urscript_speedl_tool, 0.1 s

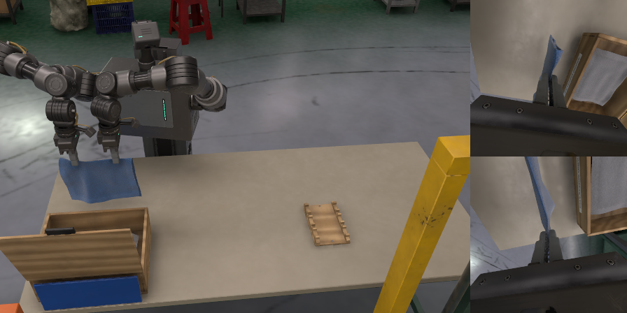R -540 1004 1205, 1 100 0, 10 0 -99, 4. L -401 1004 1219, 0 100 0, 10 0 -99, 4. Base. Camera 1259, 1 63 78, 100 -1 0

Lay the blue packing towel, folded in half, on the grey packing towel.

speedl(in_tool([0.000, 0.074, 0.005, -0.03, -0.02, -0.05]), a=5) # right
rq_move(255) # right
speedl(in_tool([0.001, 0.077, 0.001, 0.00, 0.00, 0.00]), a=5) # left
rq_move(255) # left
set_base([0.000, 0.000, 0.00])
